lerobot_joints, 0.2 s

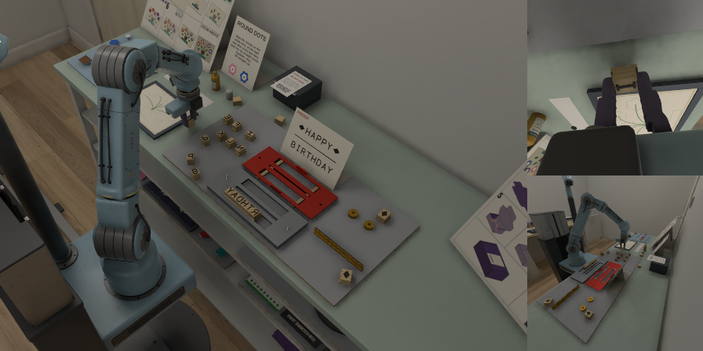R joints -40 23 -12 106 -10 59 96, 463 243 43, 1 0 -100, -100 -8 -1, 23. Torso joints 342. Camera -190 -774 1087, 46 49 -74, 73 -68 0
{"j1.pos": -40.0, "j2.pos": 23.4, "j3.pos": -11.5, "j4.pos": 106.4, "j5.pos": -10.0, "j6.pos": 58.6, "j7.pos": 95.7, "grip.pos": 31, "t1.pos": 341.6}

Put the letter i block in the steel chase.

{"j1.pos": -39.7, "j2.pos": 19.5, "j3.pos": -12.4, "j4.pos": 104.6, "j5.pos": -13.2, "j6.pos": 65.5, "j7.pos": 93.6, "grip.pos": 18, "t1.pos": 341.6}
